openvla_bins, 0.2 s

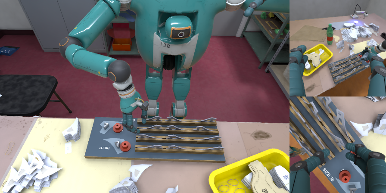R -21 109 705, 26 80 54, -61 57 -56, 34, tips 0 -26 146, 12 25 147, -12 25 147. L 343 -198 468, -44 89 -12, -87 -40 28, 126, tips 0 75 145, 12 -74 147, -12 -74 147. Base. Camera 716, -1 -67 -74

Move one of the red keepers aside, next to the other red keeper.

111 140 123 136 102 117 68 128 128 128 128 128 128 128 128 128 128 128 128 128 128 128 255 128 128 128 128 128 128 128 128 128 128 128 128
